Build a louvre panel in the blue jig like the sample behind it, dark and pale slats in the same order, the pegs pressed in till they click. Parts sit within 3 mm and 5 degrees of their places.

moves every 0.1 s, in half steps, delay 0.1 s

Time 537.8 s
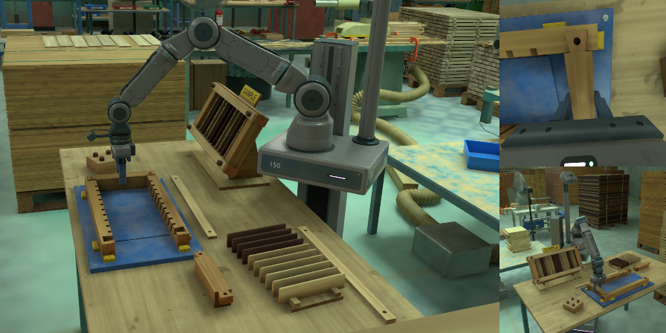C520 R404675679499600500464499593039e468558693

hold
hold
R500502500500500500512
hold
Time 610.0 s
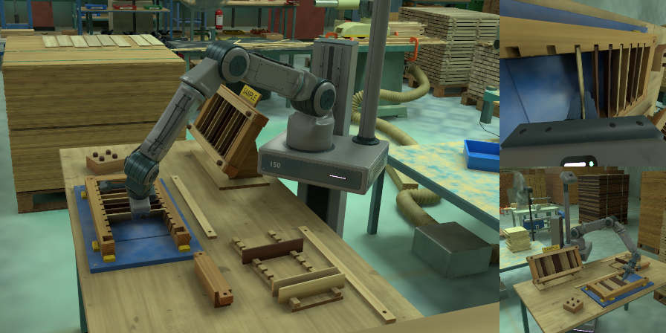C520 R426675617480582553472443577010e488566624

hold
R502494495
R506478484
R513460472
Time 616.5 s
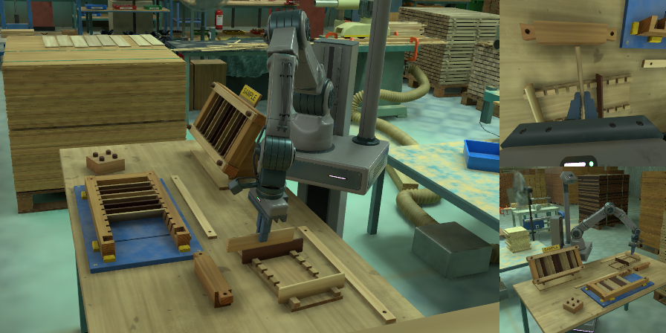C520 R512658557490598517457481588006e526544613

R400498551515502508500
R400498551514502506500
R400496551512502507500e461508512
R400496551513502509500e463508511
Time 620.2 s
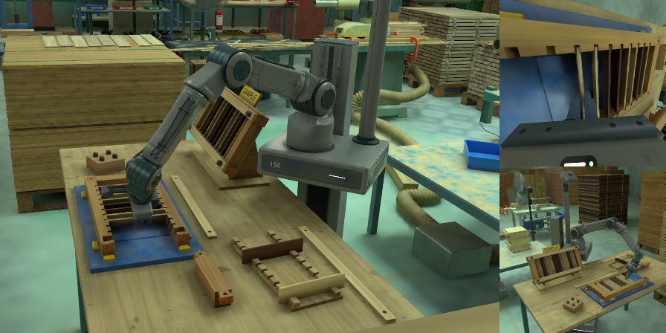C520 R429675609480582553472443577006e490568621

hold
hold
R500500500
R502490495
R506474484
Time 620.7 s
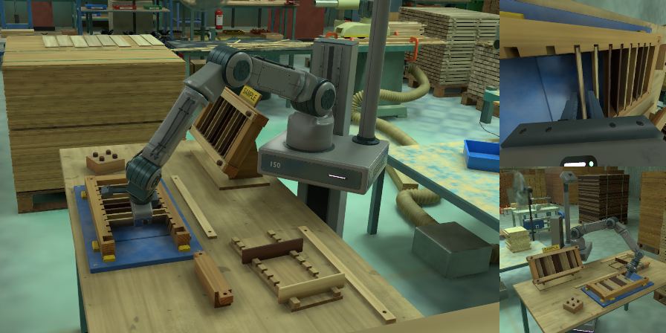C520 R429675609480582553472443577020e490569621

R515458471
R525446461497500499500
R544448458495498498500
R571462459489498496500e531446505
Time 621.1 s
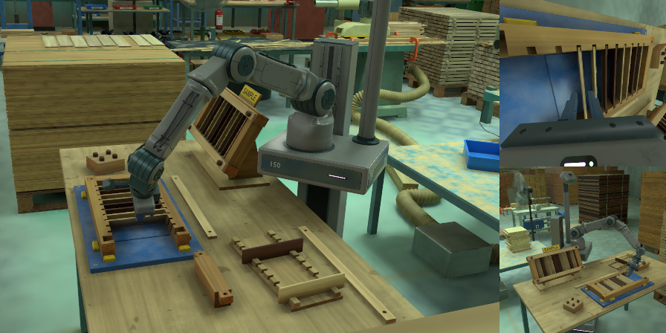C520 R432668604480583553472444578020e493564620

R594480465486498494500
R605492469480496492500
R610496471480496492500
R611498473480496492500
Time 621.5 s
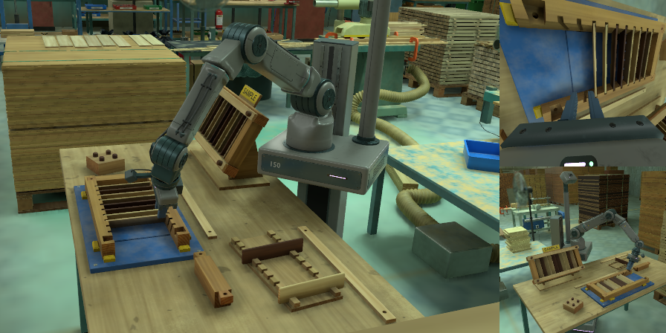C520 R450662596482588543468453582020e501552622

R611498473480496492500
R609498474480496490500
R610498471481496489500e529462515
R610498471482498491500e529466515
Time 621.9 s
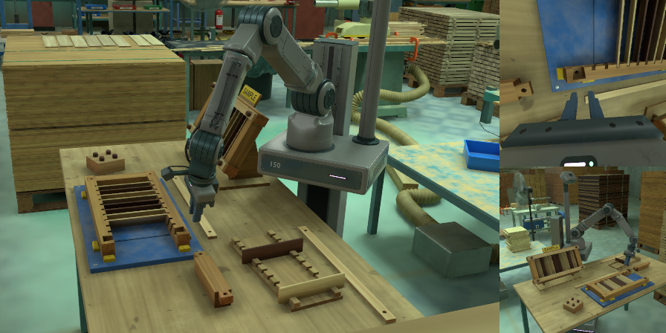C520 R474662590486595529462468587020e510541624

R610498471480498492500
R611496473480496490500
R611496473481496489500
R610496471481496489500
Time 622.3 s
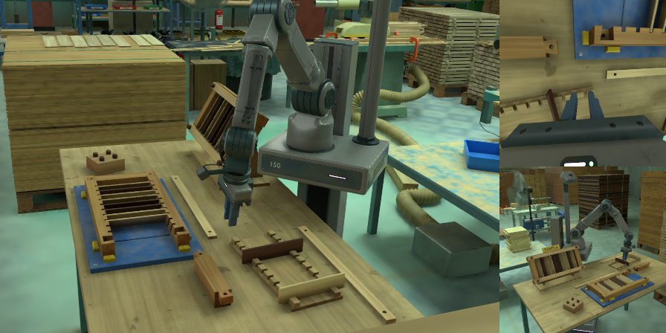C520 R497662584492598516458482589020e517534626

R602504473482496491500
R588518480485496492500
R562534486488498495500
R531544491494500496500
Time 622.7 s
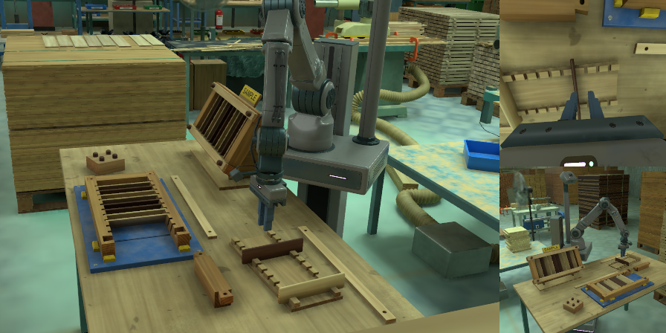C520 R519663579498600503455497589020e524532626

R512536497
R504518498
hold
hold
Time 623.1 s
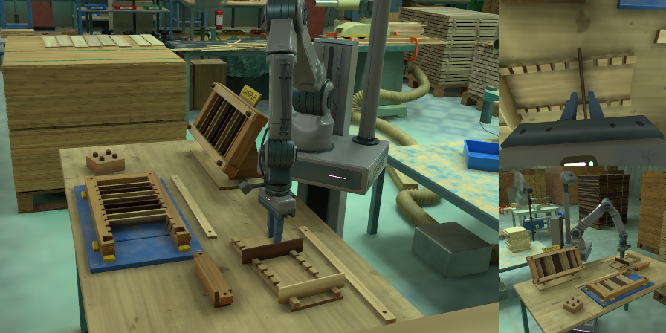C520 R523670578500600500455500589020e525535621

hold
R498514501
R499530503
R499538503
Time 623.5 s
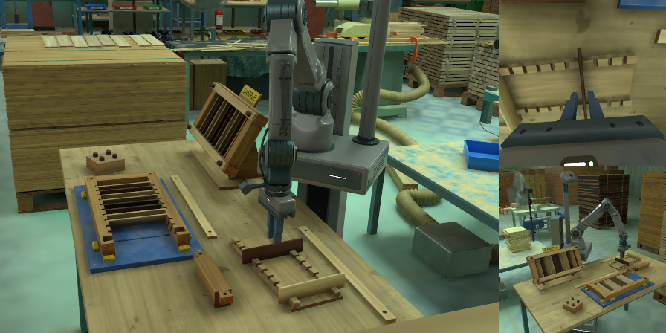C520 R523671578500600500455500589020e525536621

R498534501497498499500
R500520500
hold
hold
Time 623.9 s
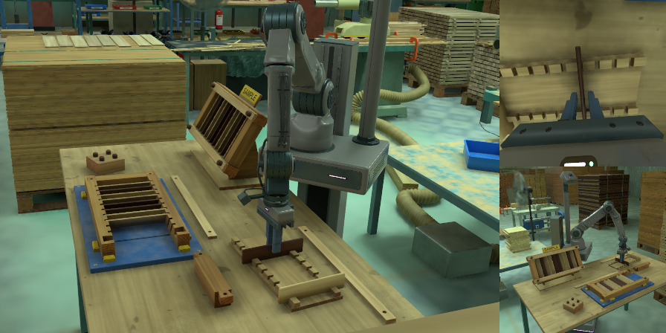C520 R523677578500600499454501589020e524540617

R500500500
R500500500500502500480
hold
hold
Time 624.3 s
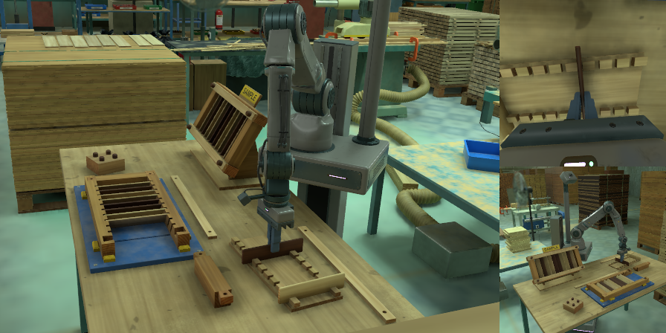C520 R523677578500600499455501589006e524540617

hold
R500496500
R500480500
R500460500500498500500
R498442501e494464538
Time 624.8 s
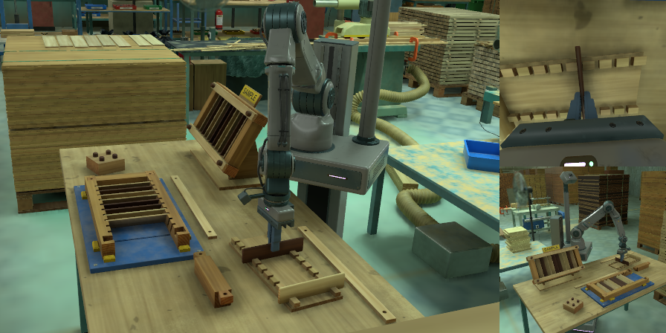C520 R523676578500600499455501589006e524539618

R494434501
R475434503505502502500
R453444505509502505500
R424466508515502508500
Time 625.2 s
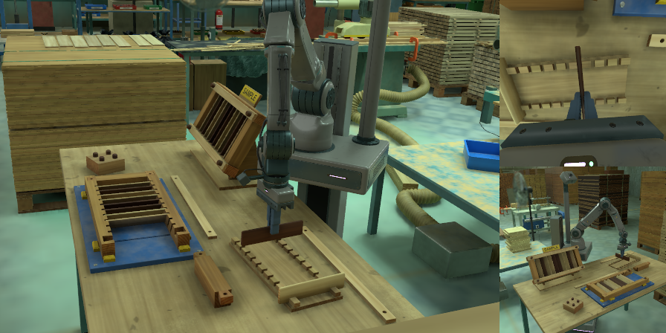C520 R521663578500600500455500589006e523531626

R399484511519502511500
R386496513520504513500
R384498514520504513500
R387496515521502512500e468532484
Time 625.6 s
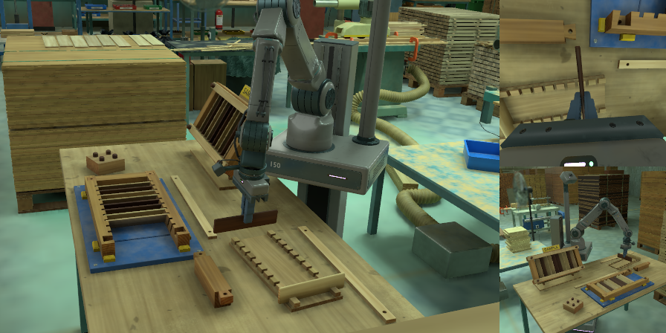C520 R502658580493599512457486589006e519532627

R386496513522502514500e465536484
R386496513520504515500
R387496515520504513500
R389496514521504512500
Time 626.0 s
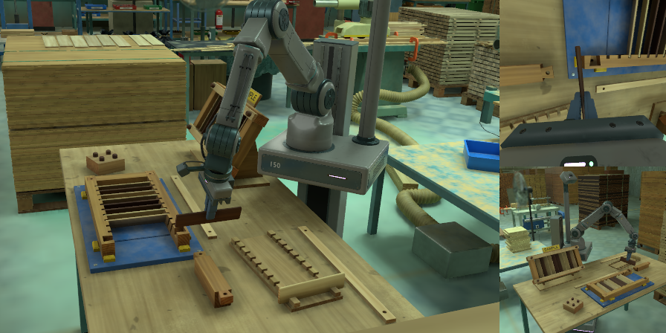C520 R478657583484595527461469587006e512540624

R386496513521504512500
R388496512520502513500
R392496515519502511500
R403508520518502509500
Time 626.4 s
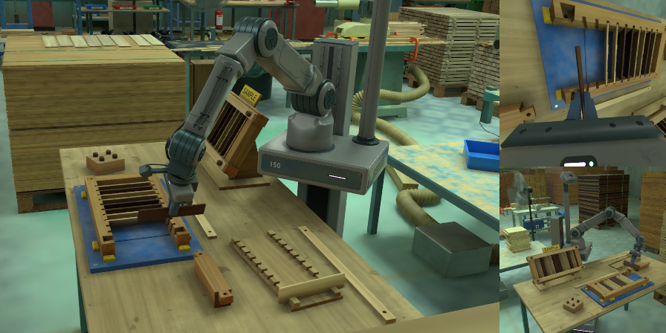C520 R454656586478588542467453582006e505551619

R419522526515502508500
R449532527508502507500
R472532525
R490520516501500502500
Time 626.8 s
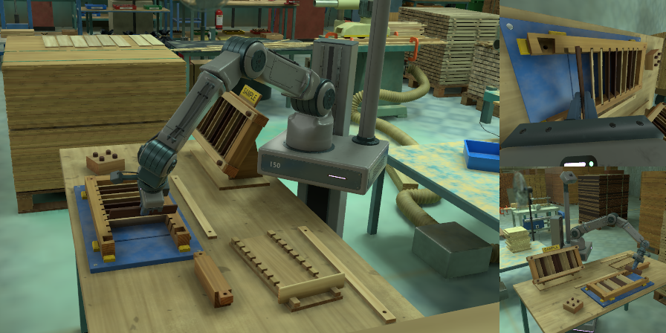C520 R437660591474582551471443577006e499562616

hold
hold
hold
R500502500
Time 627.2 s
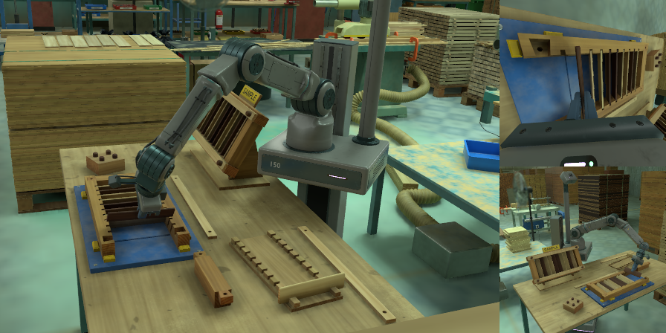C520 R436662593473581552472442577006e498564616

R498506501499500498500
R496512506
R496516511
R499516512
